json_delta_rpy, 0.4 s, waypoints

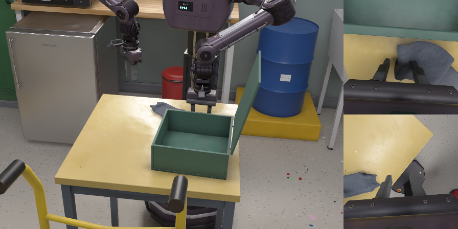R 290 -223 111, 0 1 -100, -65 -76 -1, 39. L 421 111 33, 0 0 -100, 7 -100 0, 49. Base. Camera 1818 367 862, -84 -22 -50, -27 96 3

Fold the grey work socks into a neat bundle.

{"right": {"position": {"x": -0.2, "y": 0.4, "z": 0.3}, "rotation": {"roll": -0.3, "pitch": 0.4, "yaw": -0.4}}, "left": {"position": {"x": -0.8, "y": 10.2, "z": 0.0}, "rotation": {"roll": -0.1, "pitch": 0.4, "yaw": -0.3}}}
